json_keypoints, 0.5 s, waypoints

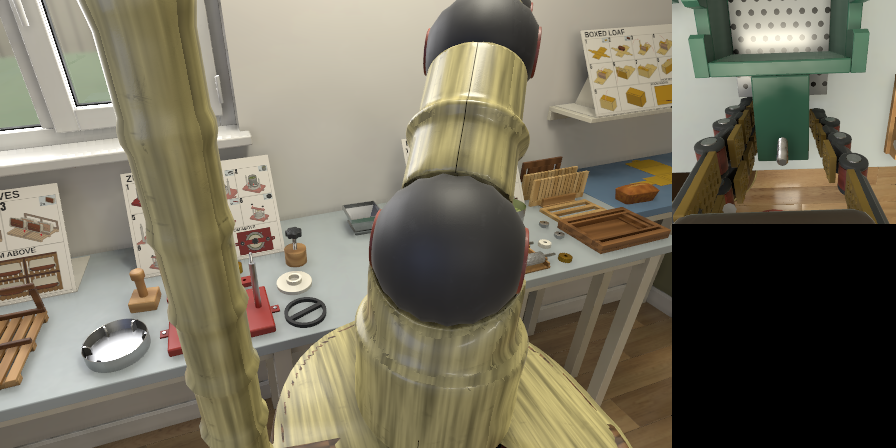R 632 -386 84, 1 0 -100, 10 -100 0, 46. Base. Camera -240 148 690, 86 -17 -48, -22 -98 -4
{"arm": {"points": [631.4, -385.4, 204.1, 629.0, -352.8, 84.1, 635.4, -418.3, 84.2]}, "base": [0.0, 0.0, 0.000]}

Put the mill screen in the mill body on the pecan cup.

{"arm": {"points": [652.3, -383.7, 207.1, 649.9, -351.1, 87.0, 656.3, -416.6, 87.2]}}
